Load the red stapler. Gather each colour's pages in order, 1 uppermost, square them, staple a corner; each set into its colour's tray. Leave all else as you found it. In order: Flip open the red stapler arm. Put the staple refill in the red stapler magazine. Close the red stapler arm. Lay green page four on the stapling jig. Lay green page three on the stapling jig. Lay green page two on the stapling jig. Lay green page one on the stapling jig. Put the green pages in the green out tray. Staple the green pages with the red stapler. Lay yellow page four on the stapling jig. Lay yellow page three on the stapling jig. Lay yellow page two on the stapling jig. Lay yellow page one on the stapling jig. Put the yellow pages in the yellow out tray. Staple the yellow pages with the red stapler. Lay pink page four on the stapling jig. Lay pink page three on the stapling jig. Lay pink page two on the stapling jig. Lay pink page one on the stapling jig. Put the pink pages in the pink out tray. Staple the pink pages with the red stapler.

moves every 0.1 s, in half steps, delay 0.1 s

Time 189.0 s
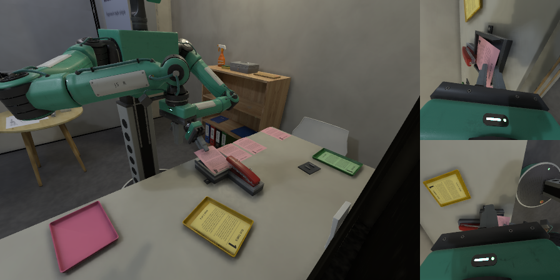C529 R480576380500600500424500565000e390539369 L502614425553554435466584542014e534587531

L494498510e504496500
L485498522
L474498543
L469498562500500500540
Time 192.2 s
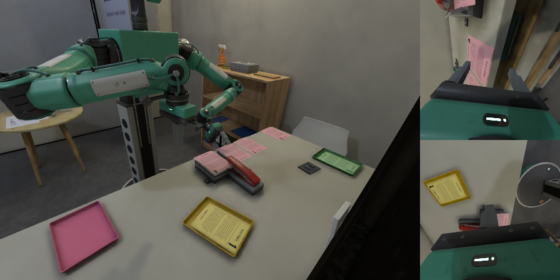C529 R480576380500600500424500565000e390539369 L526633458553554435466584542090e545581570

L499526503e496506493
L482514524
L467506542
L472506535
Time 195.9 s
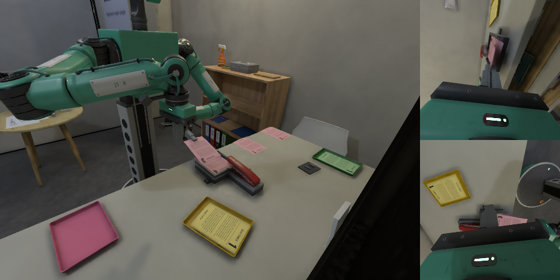C529 R480576380500600500424500565000e390539369 L490612440562522424486598517002e526600543

L537512456522502518500
L537504456523500519500
L535500461523500519500e517474469
L529500470522500518500e516474472
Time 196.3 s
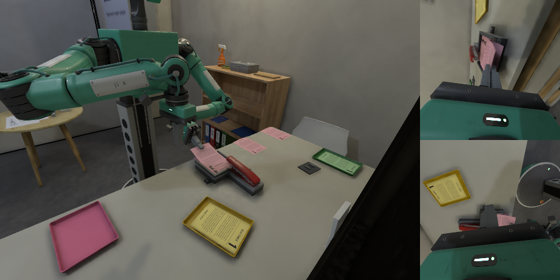C529 R480577380500600500424500565000e390539369 L498615429557542430473591532002e528597539

L520496479517500513500
L510496490509500508500
L505498497505500504500
hold
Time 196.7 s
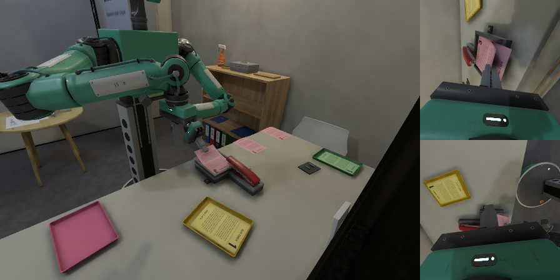C529 R480577380500600500424500565000e390539369 L502615425553554435466584542002e530593534

L499498503
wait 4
L502500503
hold
hold
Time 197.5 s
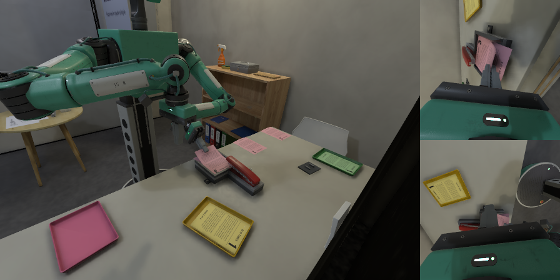C529 R480576380500600500424500565000e390539369 L503615425553554435466584542002e530593534

hold
L499498503500500500512
hold
hold
hold
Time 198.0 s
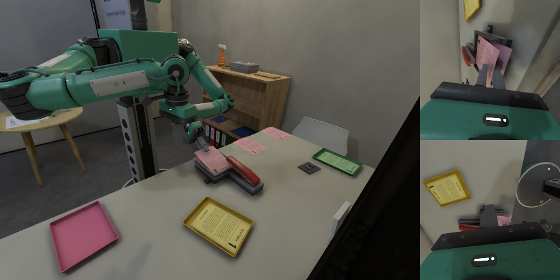C529 R480576380500600500424500565000e390539369 L503615425553554435466584542014e530593534

L495496507
L488496519
L478498538
L470496561
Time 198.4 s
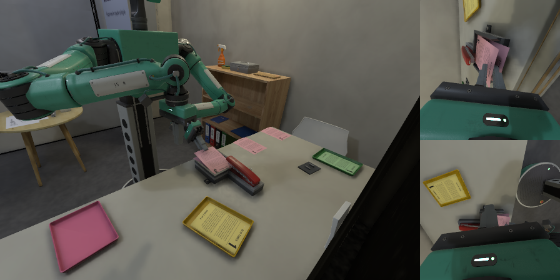C529 R480577380500600500424500565000e390539369 L501615427553555435466584542014e530593535

L486496580500500500540
L525500592500500500540e534488584
L564502595500500500540e551470609
L590506596500500500540e555454628
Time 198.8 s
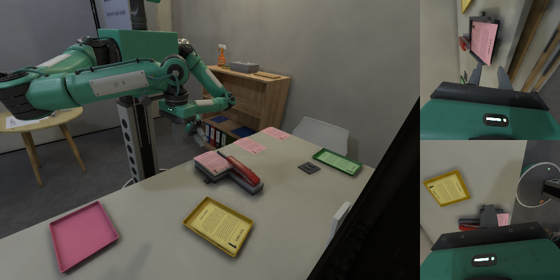C529 R480576380500600500424500565000e390539369 L505614448553555435466584543055e536592554

L599508593500500500535e548444632
L604506592e538432635
L600506590e526426630
L601508592e515420627
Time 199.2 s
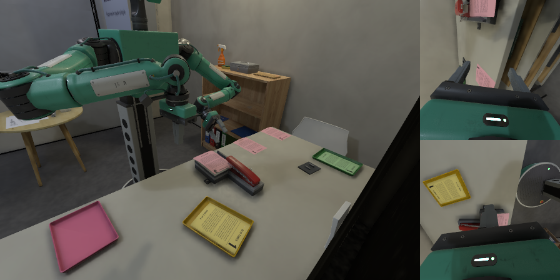C529 R480576380500600500424500565000e390539369 L525616465553555435466584543090e543582576

L601508592e506418619
L601508592e497418610
L604508592e487418602
L600506590e481424587
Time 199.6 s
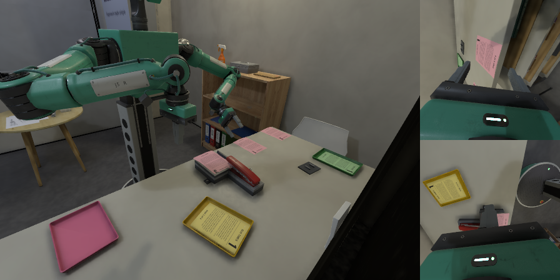C529 R480576380500600500424500565000e390539369 L548619485553555435465584543090e545564603

L601506592e477430576
L598508591e477434564
L599508588
L592508579
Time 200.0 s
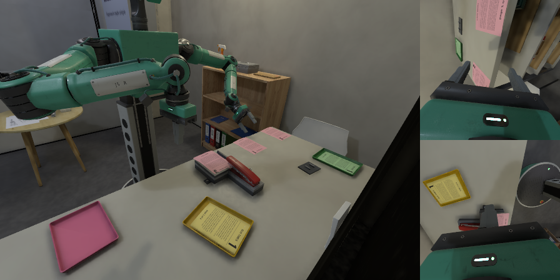C529 R480576380500600500424500565000e390539369 L571620505553555435465584542090e540547621

L577512562
L559514535
L544518512
L532520500
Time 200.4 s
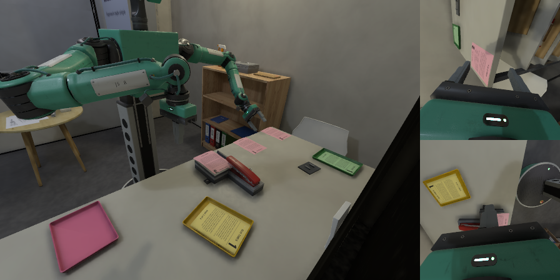C529 R480576380500600500424500565000e390539369 L587623516552555435466584542090e537541627

L528520496
L527520494
L523516496
L516512495
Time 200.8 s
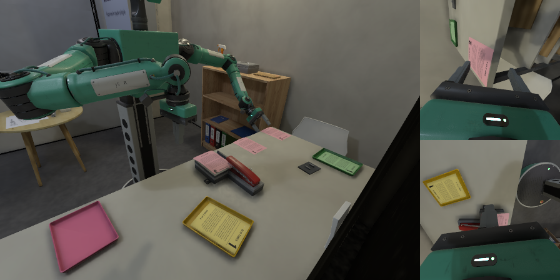C529 R480576380500600500424500565000e390539369 L594629515552555435465584542090e539545624

L508506498
L502500499
hold
hold
hold
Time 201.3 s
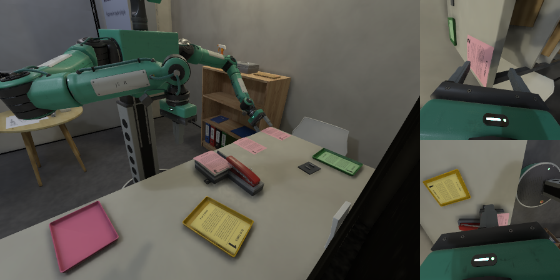C529 R480576380500600500424500565000e390539369 L596630515553555435465584542090e539547622

hold
hold
hold
L495496499
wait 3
L499518498500498500500
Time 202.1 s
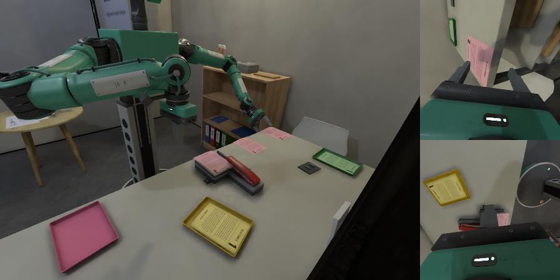C529 R480576380500600500424500565000e390539369 L596630514553555435465584542090e539547622

L500536496500496500500
L500538496
L497528502
L481512523
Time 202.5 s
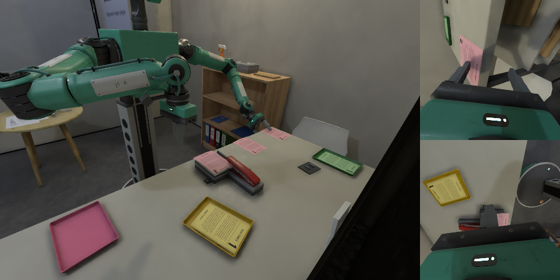C529 R480576380500600500424500565000e390539369 L596637513554555436465584542090e540552620

L463504540
L472504532
L489502513
L498486504
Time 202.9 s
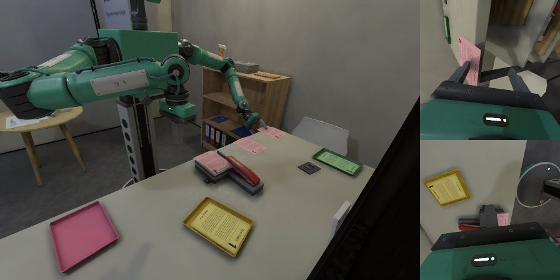C529 R480576380500600500424500565000e390539369 L591637519554554435465584541091e537551624

L497470502499500498500
L500464500489500488500e495494507
L500470500477500481500
L502472496470500476460
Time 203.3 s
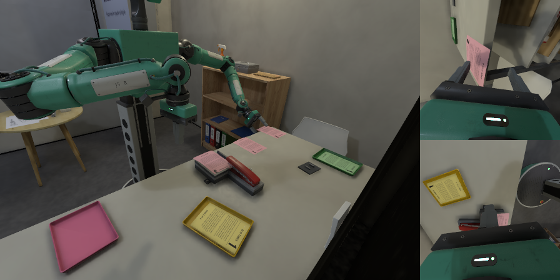C529 R480576380500600500424500565000e390539369 L592632519557547433470588536090e536549626

L505474493468500472460
L504478491472500475460
L500486496483500487460
L497492499493500495460
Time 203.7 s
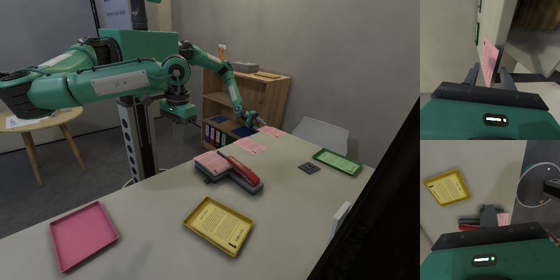C529 R480576380500600500424500565000e390539369 L593627517563521425486598516038e533556627

L498492501495500496473
L497494499
L497496499499500498500
hold
